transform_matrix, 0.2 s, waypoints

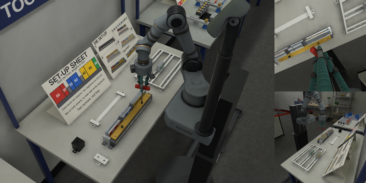R 382 1 1048, 0 0 -100, 31 -95 0, 27. Base. Camera -223 1033 2295, 36 -58 -73, -85 -53 0
matrix: 0.951 0.310 0.005 0.382 0.310 -0.951 0.001 0.001 0.005 0.000 -1.000 1.048; gripper: 0.027
base: 0.000 0.000 0.000

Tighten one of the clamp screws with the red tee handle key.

matrix: 0.791 0.611 0.004 0.384 0.611 -0.791 0.003 0.002 0.005 0.000 -1.000 1.048; gripper: 0.017
base: 0.000 -0.001 0.000
